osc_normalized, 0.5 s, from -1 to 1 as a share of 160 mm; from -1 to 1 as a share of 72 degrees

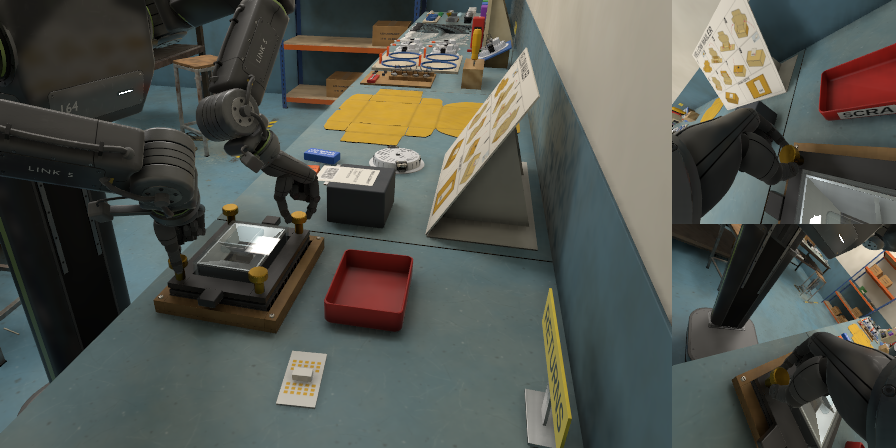R 423 -156 76, 1 1 -100, -69 72 0, 10, tips 12 25 104, 12 57 105, 5 37 53, -8 35 48, -18 35 43. L 500 43 77, 1 0 -100, -57 -82 0, 11, tips 11 -23 104, 12 -55 105, 5 -38 52, -9 -36 47, -18 -35 43. Base. Camera 929 -600 473, -43 77 -47, 87 49 -1

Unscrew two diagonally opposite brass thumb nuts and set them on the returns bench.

[0.000, 0.000, 0.000, 0.000, 0.000, 0.000, 1.00, -0.001, -0.006, 0.005, 0.001, -0.011, -0.005, 0.000, 0.000, 0.000, 0.000, 0.000, 0.000, 0.000, 0.000, 0.000, 0.000, 0.007, 0.003, -0.002, -0.005, -0.002, 1.00, 0.005, -0.006, -0.004, 0.000, 0.000, 0.000, 0.000, 0.000, 0.000, 0.000, 0.000, 0.000, 0.000, 0.000, 0.000, 0.000, 0.000, 0.000]
